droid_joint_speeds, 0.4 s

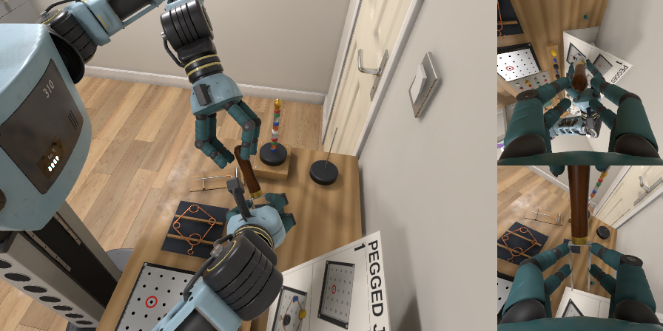R joints 49 54 -42 109 -77 66 -156, 486 -98 224, 15 78 -61, 92 12 37, 24, tips 18 -20 130, 19 20 130, -19 20 130, -19 -20 130. L joints 111 41 -93 121 -90 49 74, 440 -37 310, 35 -61 -71, 88 -5 48, 28, tips 19 22 131, 19 -23 131, -19 -22 131, -19 22 131. Torso joints 705. Base. Camera 457 -400 699, 1 65 -76, 100 0 1

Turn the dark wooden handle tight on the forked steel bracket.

[0.00, 0.00, 0.00, 0.00, 0.00, 0.00, 0.00, 0.91, 0.000, 0.000, 0.000, 0.000, 0.000, 0.000, 0.000, 0.000, 0.000, 0.000, 0.000, 0.000, 0.00, 0.00, -0.01, 0.01, -0.02, 0.00, -0.02, 0.84, 0.000, -0.013, -0.001, 0.000, 0.014, 0.000, 0.000, 0.015, 0.000, 0.000, -0.012, 0.000, 0.000, 0.000, 0.000, 0.000]
